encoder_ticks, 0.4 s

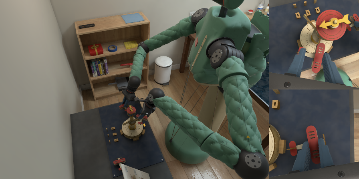R joints 53 19 -80 108 -147 80 54, 668 157 80, 40 23 -89, 51 -86 0, 19. L joints 23 80 -38 140 -124 70 46, 546 366 224, 40 -10 -91, -22 -98 1, 36. Torso joints 799. Camera 564 1054 1136, 2 -71 -71, -100 1 -3
2649,2269,1134,3278,375,2956,2660,19,2310,2961,1619,3642,637,2844,2573,36,799

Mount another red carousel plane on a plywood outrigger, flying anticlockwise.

2732,2265,1151,3317,523,2942,2490,0,2316,2996,1642,3574,670,2823,2597,36,799
